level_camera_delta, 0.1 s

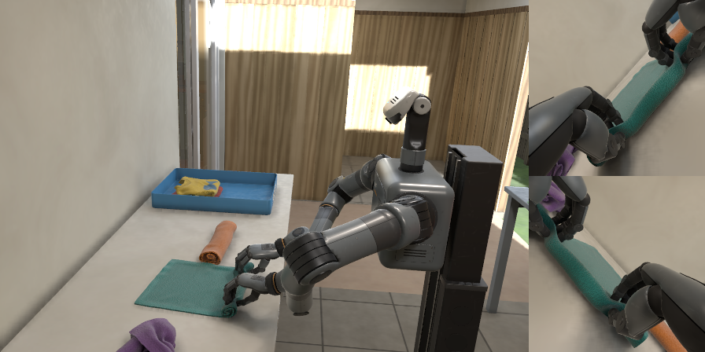R -39 781 1376, -49 87 7, -87 -47 -15, 8, tips 18 40 119, 25 64 123, 6 66 123, -14 65 121. L -59 780 1207, -48 87 7, 79 47 -39, 7, tips 18 -41 119, 25 -64 123, 6 -66 123, -14 -65 121. Base. Camera 1605, 1 30 95, 100 -3 0

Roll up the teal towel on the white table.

R497501501502500506492t501509497i499491498m500495499r500497500 L498502499501500506493t501491497i499510497m500506499r500504500 B500500500
